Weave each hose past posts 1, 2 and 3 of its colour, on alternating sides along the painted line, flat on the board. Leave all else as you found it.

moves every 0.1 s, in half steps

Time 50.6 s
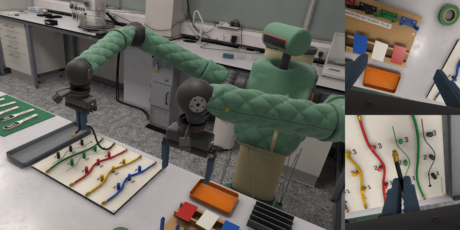C526 R430625470499600500414499550006e463556593 L520611391500600500410500544110e644574412

R567426563
R564434563 Le482504508
R557438562
R543448552
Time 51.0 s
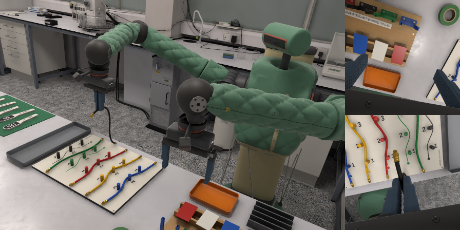C526 R442612482499600500414499551006e465557609 L520611391500600500410500544110e644574413

R526454543
R496456534
R471454530
R459462530
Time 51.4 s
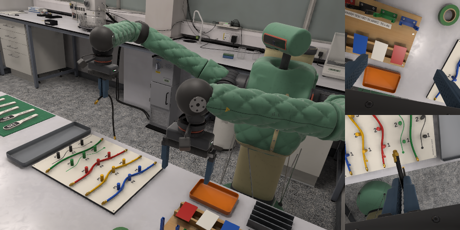C526 R443601491500600500414500551006e466559616 L520611391500600500410500544110e644574413

R456474531
R458486532
R458494532
R457504530e489524501
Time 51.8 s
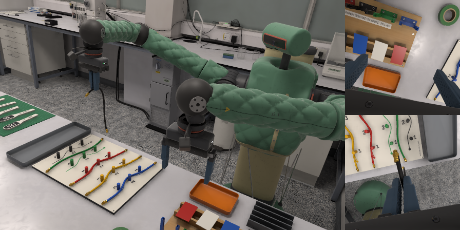C526 R432598498500600500414500551006e466562620 L520611391500600500410500544110e644574413

R463512528e488526500
R477510517e494510494
hold
hold
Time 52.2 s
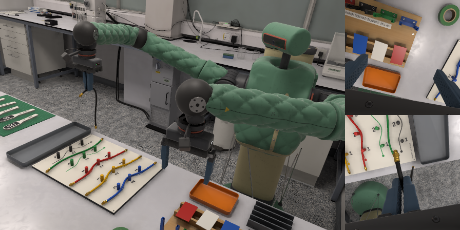C526 R427601502500600500414500551006e464566622 L520611391500600500410500544110e644574412

hold
hold
R502498503
hold
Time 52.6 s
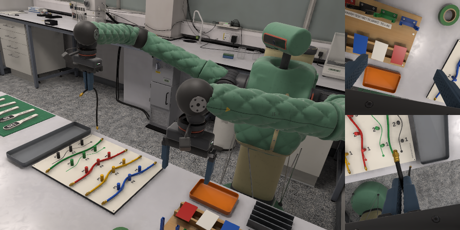C526 R427601502500600500414500551006e464566622 L520611391500600500410500544110e644573413

R502498503
hold
R504496503
hold
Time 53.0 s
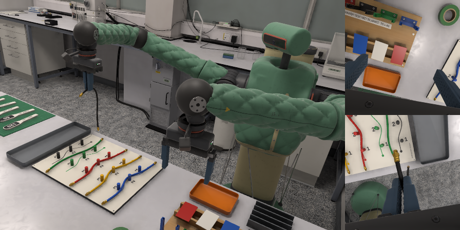C526 R427601502500600500414500551006e464566622 L520611391500600500410500544110e644574412

hold
hold
hold
R502500499
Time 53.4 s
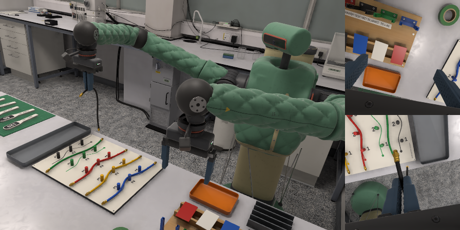C526 R427601502500600500414500551006e464566622 L520611391500600500410500544110e644574412

R496530480
R487558457
R477560435500502500500
R470548418498504501500
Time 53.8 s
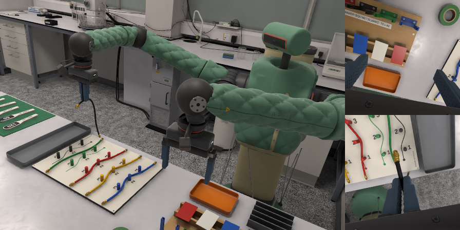C526 R423611493500600501414500551006e463563613 L520611391500600500410500544110e644574413

R470544414498506501500
R472548417498508501500 L505496502
R477558421498508501500
R484564429497508502500 L504496503
